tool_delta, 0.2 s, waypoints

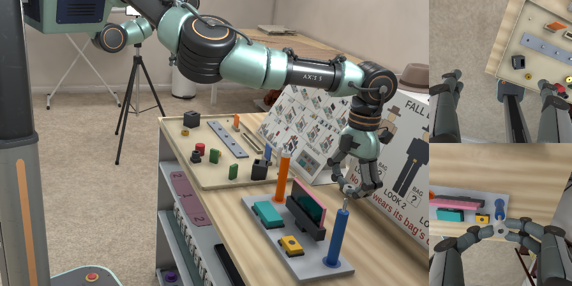R 314 445 791, 1 100 -1, 47 -2 -88, 14, tips 0 -17 129, 12 14 131, -12 13 131. L -82 426 1625, 0 100 0, 60 0 -80, 126, tips 0 75 145, 12 -74 147, -12 -74 147. Base. Camera 643, 3 41 91, 100 -8 0

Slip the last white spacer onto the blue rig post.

R500499507500500500486t500504498i500495497m500494497 L500501500500500500500 B500500500
